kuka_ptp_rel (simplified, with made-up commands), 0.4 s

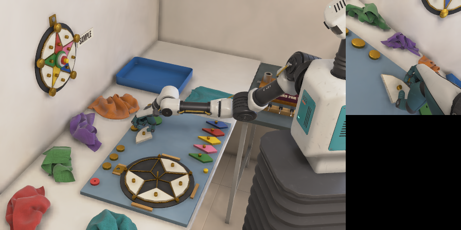R joints 17 33 66 21 -51 18, 497 -543 845, 0 0 -100, 89 -46 0, 15, tips 17 26 106, 17 68 108, 6 44 74, -10 41 66, -21 40 59. Torso joints 439. Base. Camera 621 958 1938, -14 -82 -55, -99 13 5

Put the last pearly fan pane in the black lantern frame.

PTP_REL {A1 0.87, A2 -1.39, A3 -3.65, A4 -0.76, A5 2.80, A6 -1.07}
GRIP(7.3)
SET_thumb({thumb_x 0.3, thumb_y 5.7, thumb_z 0.0})
SET_index({index_x 0.0, index_y -5.4, index_z 0.0})
